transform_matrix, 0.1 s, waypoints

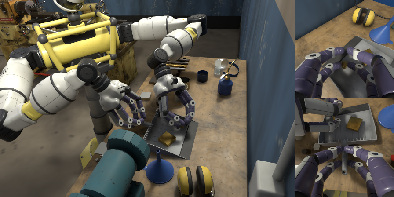R 732 38 70, 27 45 -85, 63 -75 -20, 0, tips 29 -15 231, 29 10 230, -29 21 234, -29 -22 234. L 866 211 60, 74 -9 -67, -13 -99 -2, 6, tips 29 18 232, 29 -14 231, -29 -23 234, -29 22 234. Camera 1481 -265 758, -73 36 -58, 50 86 -9
right matrix: 0.732 0.626 0.267 0.732 0.482 -0.754 0.446 0.038 0.481 -0.198 -0.854 0.070; gripper: 0.000; thumb: 0.029 -0.015 0.231; index: 0.029 0.010 0.230; middle: -0.029 0.021 0.234; ring: -0.029 -0.022 0.234
left matrix: 0.663 -0.132 0.737 0.866 -0.100 -0.991 -0.088 0.211 0.742 -0.015 -0.670 0.060; gripper: 0.006; thumb: 0.029 0.018 0.232; index: 0.029 -0.014 0.231; middle: -0.029 -0.023 0.234; ring: -0.029 0.022 0.234

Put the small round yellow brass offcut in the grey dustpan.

right matrix: 0.729 0.633 0.263 0.732 0.485 -0.747 0.454 0.038 0.484 -0.203 -0.851 0.072; middle: -0.029 0.010 0.229; ring: -0.029 -0.010 0.230
left matrix: 0.673 -0.155 0.723 0.851 -0.110 -0.988 -0.110 0.200 0.732 -0.005 -0.682 0.055; index: 0.029 -0.013 0.231; middle: -0.029 -0.015 0.231; ring: -0.029 0.013 0.231
